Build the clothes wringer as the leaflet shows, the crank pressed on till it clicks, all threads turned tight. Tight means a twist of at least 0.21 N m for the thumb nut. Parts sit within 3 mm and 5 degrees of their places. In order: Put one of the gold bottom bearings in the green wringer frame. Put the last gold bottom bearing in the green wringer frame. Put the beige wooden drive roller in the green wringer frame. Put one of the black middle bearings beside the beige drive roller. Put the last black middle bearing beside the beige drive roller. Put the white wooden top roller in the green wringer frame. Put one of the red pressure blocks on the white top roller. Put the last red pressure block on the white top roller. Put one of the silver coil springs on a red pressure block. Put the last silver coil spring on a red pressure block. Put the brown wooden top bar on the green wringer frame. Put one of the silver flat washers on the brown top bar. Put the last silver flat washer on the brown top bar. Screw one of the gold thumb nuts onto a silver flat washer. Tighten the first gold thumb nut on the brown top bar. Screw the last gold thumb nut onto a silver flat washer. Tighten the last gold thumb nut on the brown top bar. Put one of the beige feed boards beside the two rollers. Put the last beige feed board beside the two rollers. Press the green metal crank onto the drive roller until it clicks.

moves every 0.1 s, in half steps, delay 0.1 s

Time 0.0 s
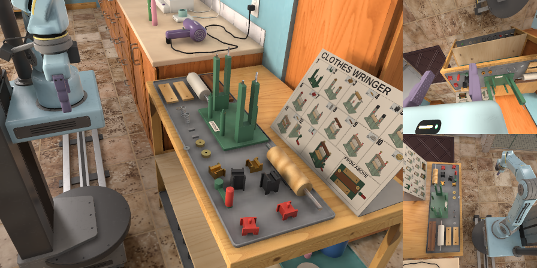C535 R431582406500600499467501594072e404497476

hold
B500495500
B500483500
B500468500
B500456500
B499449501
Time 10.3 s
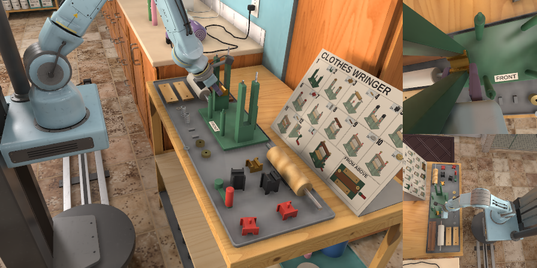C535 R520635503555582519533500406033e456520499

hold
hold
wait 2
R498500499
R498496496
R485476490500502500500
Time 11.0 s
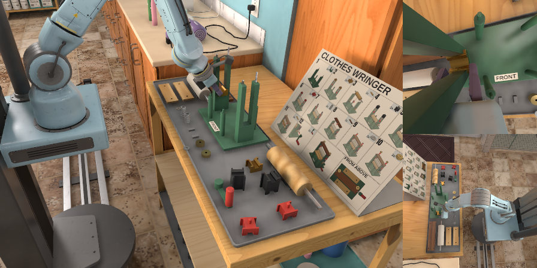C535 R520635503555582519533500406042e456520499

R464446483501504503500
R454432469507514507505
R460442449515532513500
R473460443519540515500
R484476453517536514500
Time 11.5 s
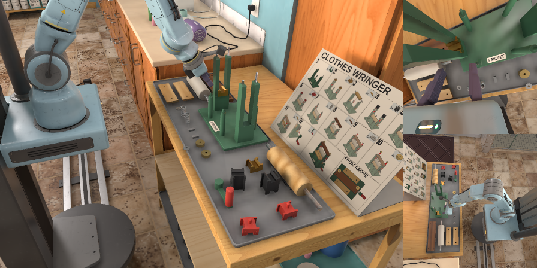C535 R511620493552584516513511401047e443507483

R490484462515532513500
R492488466514530512500
R490486464514528512500
R489488466514528512500
R490486464514530512500
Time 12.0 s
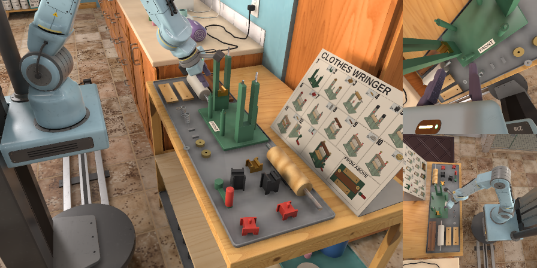C535 R508617484547587514486523404047e441504469

R489486466512530511500
R489486463512530511500
R487484455517538514500e477496445
R484478438521552519500e467494449
R483478428523564520500e468494459
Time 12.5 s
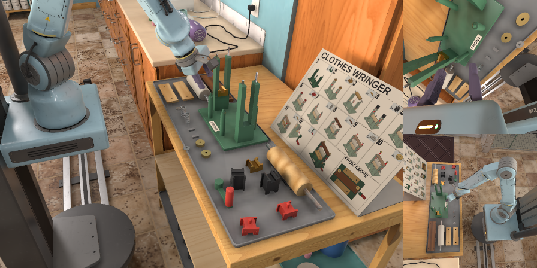C535 R505613472541591512453532418047e436503453

R492486429521568522500e480498472
R510502439520570521500
R525520449518570520500
R539536456515570520500
R552548463514572519500
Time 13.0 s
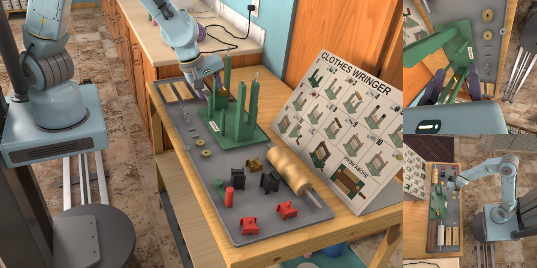C535 R507613456529595508409530472047e434504446

R559552467512572518500
R557552469510572517500
R557554466509574518500
R559554467508574517500
R559554467504572515500
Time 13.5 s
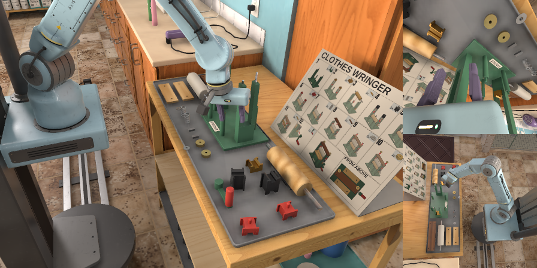C535 R522627446516599504410513541047e455516448

R557552466503572514500
R557550466500572514500
R555550469500570514500
R546542475499558512500
R532530481500540507500
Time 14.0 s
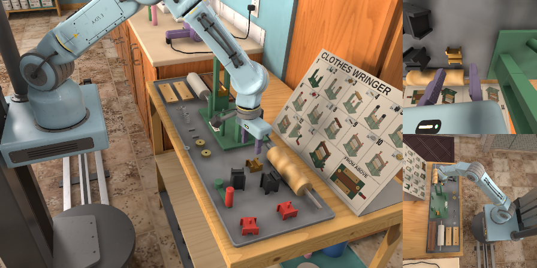C535 R537641437503600500454501589047e474534453

R517514490499522502500
R507506497499508502500
hold
R500502500500500500500
hold
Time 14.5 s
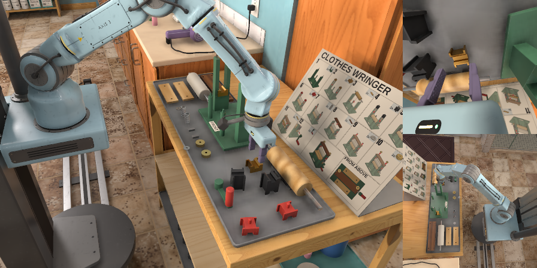C535 R541644436500600499467501594047e479542454

hold
R498510499
R499522497
R501532496
R501536496
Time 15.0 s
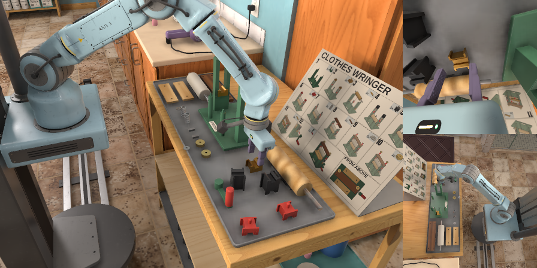C535 R540647435501600499467501594047e480543453

R499532497
R501526498
R501516498
R501510498501500498478
R501504498
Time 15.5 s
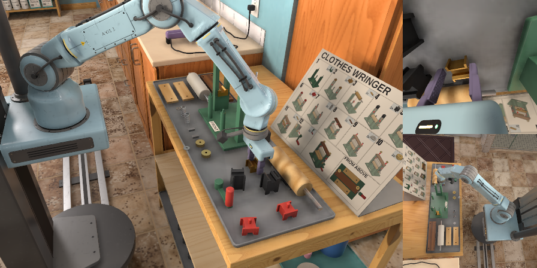C535 R541654434501600499467501594047e483548452

hold
hold
R500500500
hold
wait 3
R498488499500508500500
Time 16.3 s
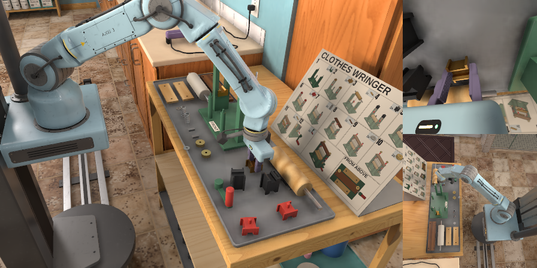C535 R541654434501600500467501594033e483548451

R492478497500520500500
R483482493500542500500
R475494490499562502500
R472498491499572502500
R471498490500572500500
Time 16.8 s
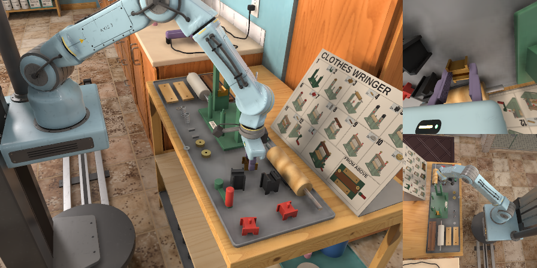C535 R537652433501600500497500600033e481545454

R469498489500574500500
R469498489500574500500
R472500491500572500500
R471500490499572502500
R471500490499572502500e501498530
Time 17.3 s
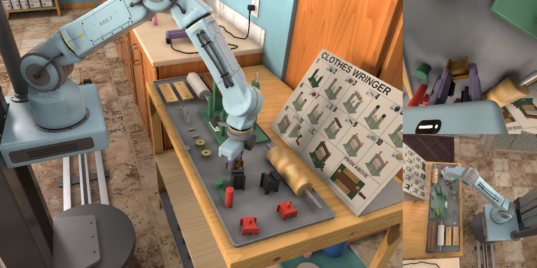C535 R529651430501600499562500579033e480541459

R471498490500574500500e503498528
R471500490500574500500
R471500490500572500500
R472500491502572501500
R480498494502572501500
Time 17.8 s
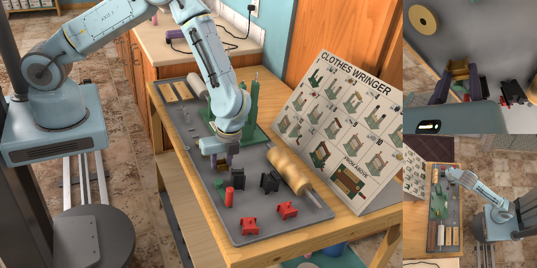C535 R521651427501600499598499521033e480541466

R498500499500572500500
R514500505499574502500
R524500507499570502500
R526502508500564500500
R517508507500544500500
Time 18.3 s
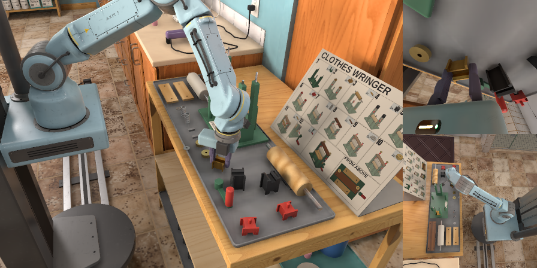C535 R522651427500600499589500454033e483546475

R509514504500524500500
R504512501500510500500
R502510501501504498510
R500506500501502498509
R498502499500500500500
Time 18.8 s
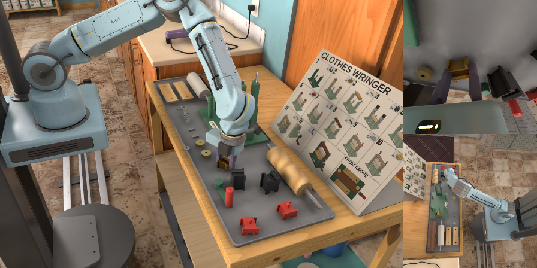C535 R525654428500600499576499435033e486551478

R500500500
hold
hold
hold
R501500498
R501500498504500498500
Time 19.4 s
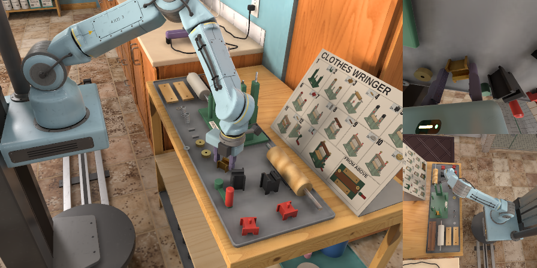C535 R525654428500600499576499435042e486551478

R501500498516500487500
R501500498531500473500
R499498497545500463500
R499496497551500457500
R499496497552500455500e468492362
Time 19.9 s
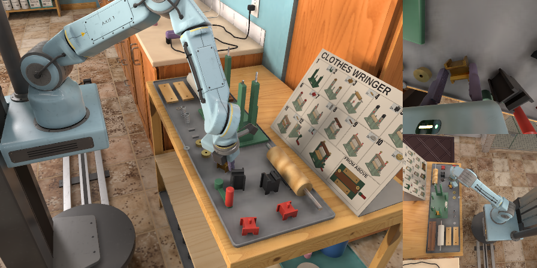C535 R525655428521595524576500435042e482545461

R498496499548500458500
R500496500537500467500
R500496500525500478483
R499500502512500489500
hold
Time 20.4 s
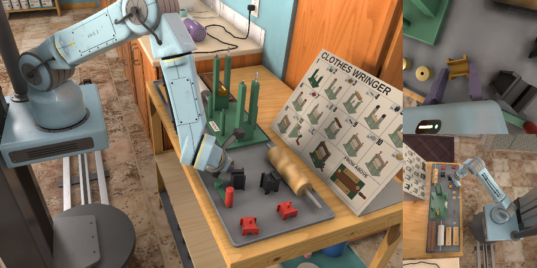C535 R524654428546572552576499435034e476546432

R499500502
hold
hold
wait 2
R500500500500500500490
R499500502
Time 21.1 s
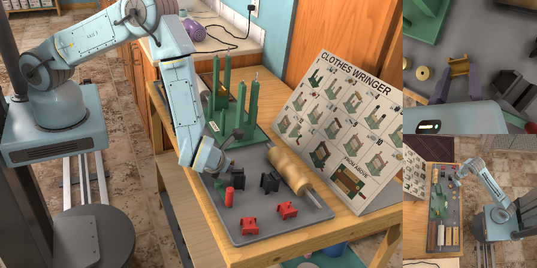C535 R524654428546572553576500435033e475546432

hold
hold
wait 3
R500482500
R501462503
R501436513500506500500
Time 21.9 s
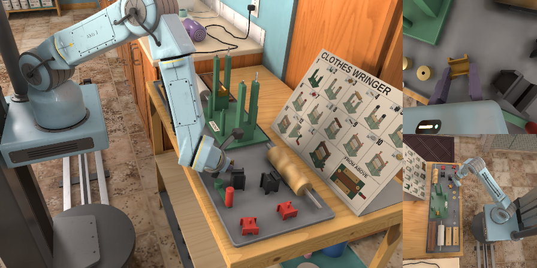C535 R524653428546572553576500435033e475545432

R503418524500512500500
R502404536500518500500
R504402541500522500500
R505400547500522500500
R504402544500522500500
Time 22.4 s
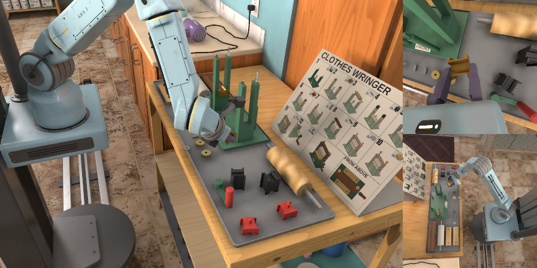C535 R525631435553571546567499425033e466527444

R504400544500522500500
R503404546499522502500
R505402547499522502500
R507406543500522500500
R528426541501522498500
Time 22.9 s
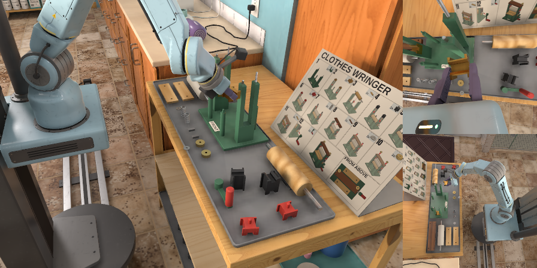C535 R526604448561572534549499413033e448508462

R551448539501522498500
R557474529501518498500
R548492518501512498500
R528498509501506498500
R509500504
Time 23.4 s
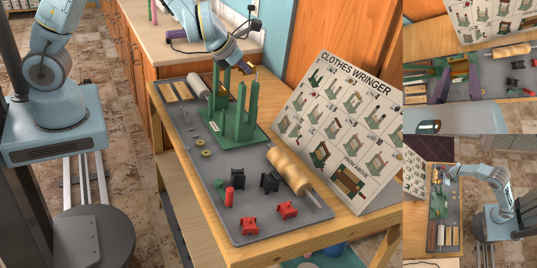C535 R537592456566571523534499406033e444506470

hold
hold
R501508498500502500500
R499518497
R499532497
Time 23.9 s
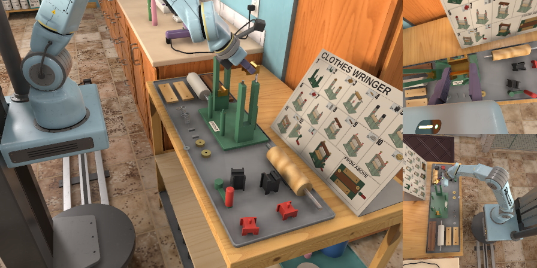C535 R538592456567571522532500405033e445506471

R498538499
R500534500
R500528500
R498534499
R498546499
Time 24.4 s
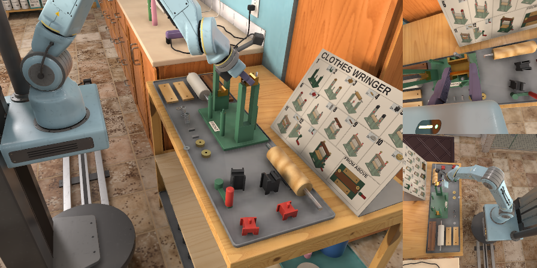C535 R538602456567571522532500405033e451510470

R500558500
R499564502
R499566502
R500564500
R500566500
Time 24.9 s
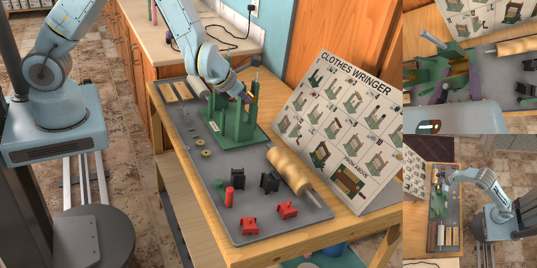C535 R538617456567571522532500405033e460517471

R500564500
R498556499
R498546499
R500530500
R499514502
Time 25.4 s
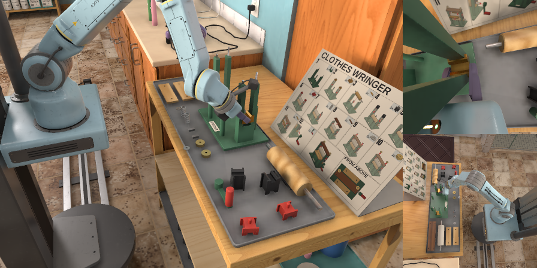C535 R538633456567571522532499405033e470528472

hold
R500500500
R500500500
hold
R500500500500500500510
R500500500500500500509
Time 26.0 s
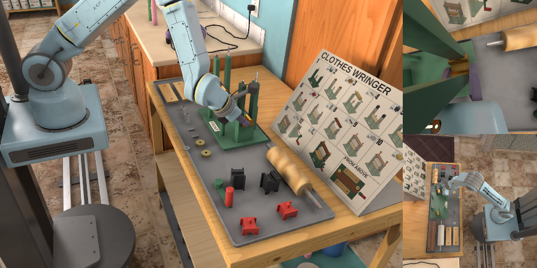C535 R538635456567571522532500405033e472529472

hold
hold
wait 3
R499498497
R495492494
R471468485
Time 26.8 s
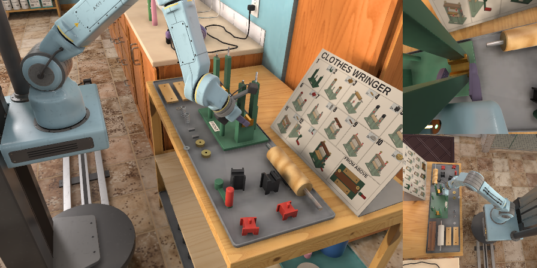C535 R538635456567571522532500405042e472529472

R451446479496496499520
R451442476482482498500
R468454476469468496500
R482466476458458494500
R491470474452450492500
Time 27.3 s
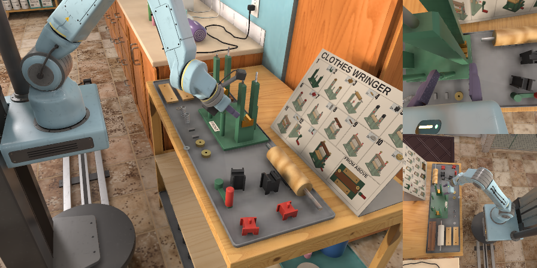C535 R529623451565572522544487411062e461518469

R495472475450446492500
R495472475448448494500
R495470475447446493500
R494472477450446492500
R497474476451446494500
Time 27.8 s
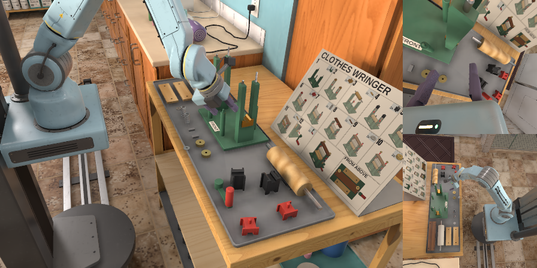C535 R527615444561578517575450457062e455513469

R499478477452444496500
R505488479452444496500
R509500480455444496500
R516512484455442499500
R522520486455440499500
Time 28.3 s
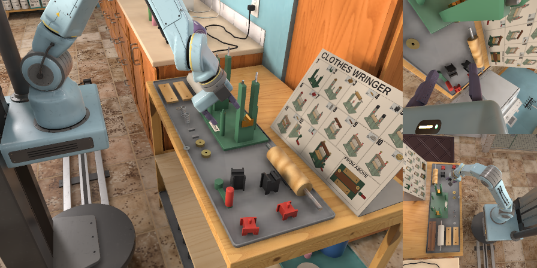C535 R527611438557582512578442525062e453512468

R525524488455440499500
R525526485457442500500
R523526487458440501500
R523526487458438501500
R523524487458440501500
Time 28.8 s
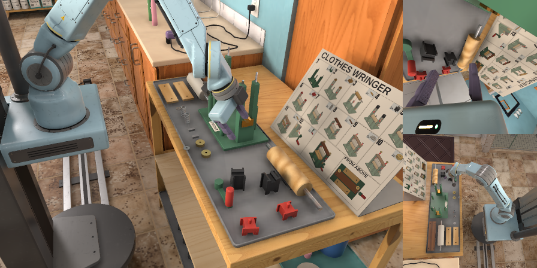C535 R533617434551586508545466582062e460517465

R526524486458438501500
R525524485462440503500
R525524485462440503500
R523524487463438504500
R523524487465436505500
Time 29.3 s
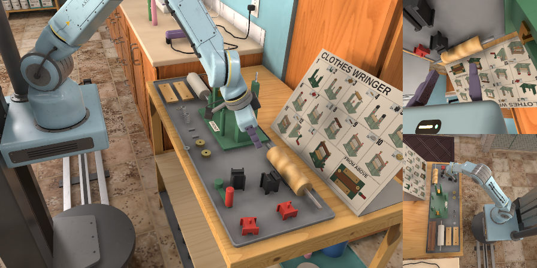C535 R540624430546589502490503599062e466523461

R523526487462436506500
R523526487462436506500
R525524485465436505500
R525524485467436506500
R525524485467436509500e525532495
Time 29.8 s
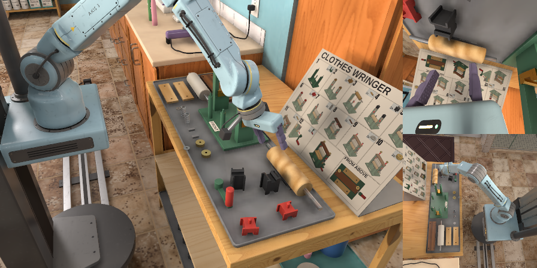C535 R547631426540592497430533564062e473532456

R525524488469434510500e524534497
R525526488469434510500
R525524485471436511500
R523522487471436511500
R521522487474442509500
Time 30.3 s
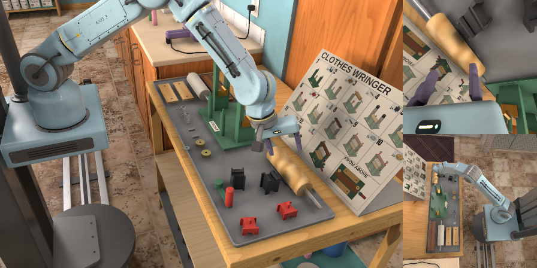C535 R554637423534594492406534507062e478540455

R516516491481456507500
R510510492488474504500
R504504498494488501500
hold
R500500500500500500500
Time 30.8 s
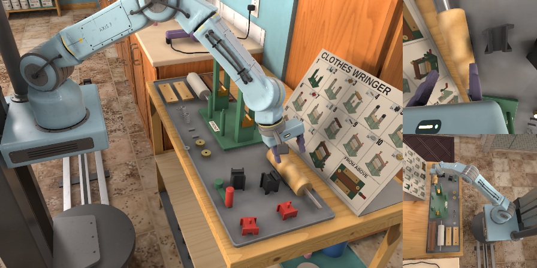C535 R557641421532594488409527468062e481545453

hold
R502502501
R501512503
R501524503
R502536501
R503540499
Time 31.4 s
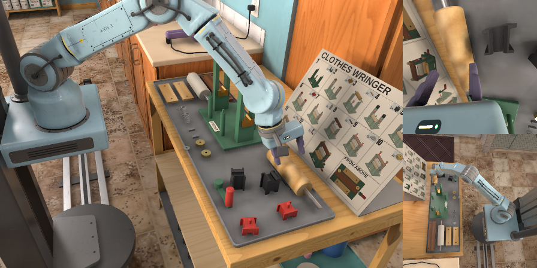C535 R557644421531594488409526468062e482546452

R502536501
R502526501
R502520501
R503510499500500500479
R503502499
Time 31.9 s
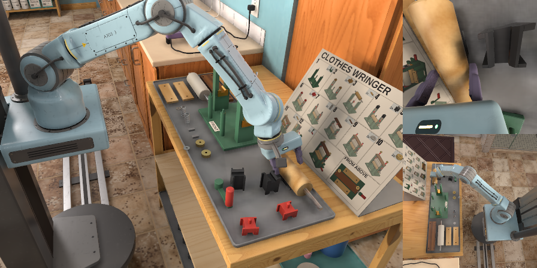C535 R558653421531594488409526468062e484552451

hold
hold
hold
hold
hold
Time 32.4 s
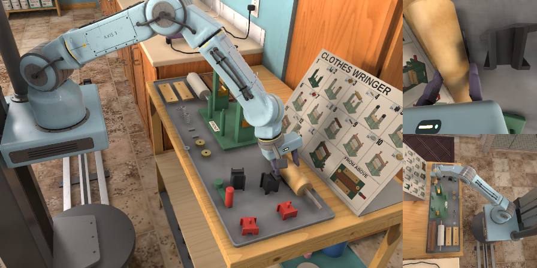C535 R558653421532594488409527468049e485552451

R500488500500500500490
R500472500
R499446502e487466515
R494422501
R486404503
R477398501
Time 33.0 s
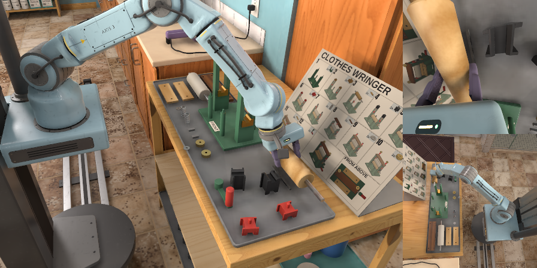C535 R558643422531594489409526468049e482546453

R472394503
R471392504
R469388503
R468390505e448440523
R468394508e448446523
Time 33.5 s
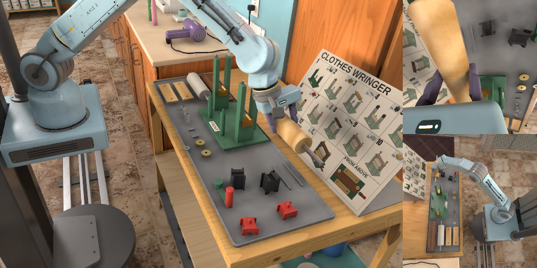C535 R550614422532594489409527468049e469527457

R467398514
R463416526
R460436545
R454464568
R450482584
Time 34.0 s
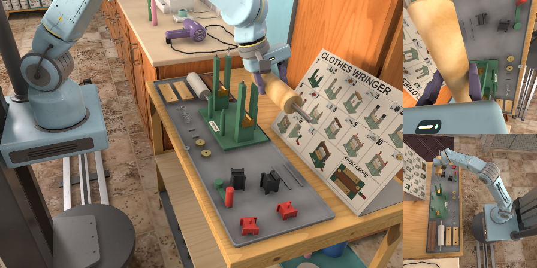C535 R541591428531594489409527468049e454513463

R448494595
R445496598
R444498597
R447498597e448476545
R450500599
